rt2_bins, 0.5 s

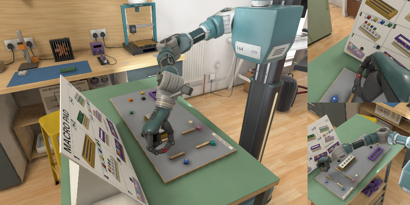R 637 218 61, -5 43 -90, 99 14 1, 3, tips 18 33 107, 19 58 109, 6 44 67, -10 41 60, -22 41 55. Base. Camera 846 636 501, -36 -80 -49, -90 44 -6

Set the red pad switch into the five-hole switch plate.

0 92 49 130 129 128 108 255 128 130 127 128 127 127 128 129 126 128 129 127 128 128 127 128 128 128
